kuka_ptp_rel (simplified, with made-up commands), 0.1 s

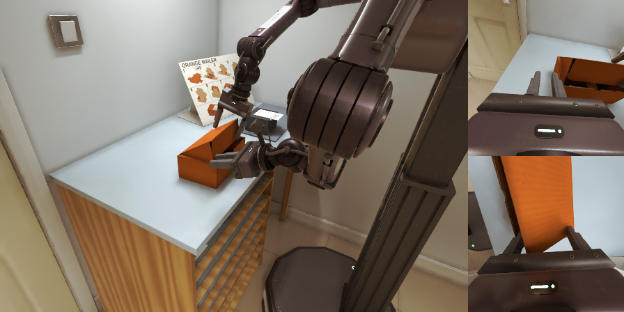R joints 81 13 -117 84 -44 -14 67, 494 21 112, 22 21 -95, 98 -1 22, 83. L joints 12 59 -96 110 76 -25 47, 388 259 140, 94 5 -35, 7 -100 5, 22. Torso joints 861. Base. Camera 81 774 513, 39 -77 -51, -88 -47 4

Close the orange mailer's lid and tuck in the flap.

R: PTP_REL {A1 -0.01, A2 0.17, A3 0.00, A4 0.33, A5 0.01, A6 -0.20, A7 0.06}
R: GRIP(82.0)
L: PTP_REL {A1 -0.02, A2 -0.01, A3 -0.01, A4 0.02, A5 0.06, A6 0.02, A7 -0.05}
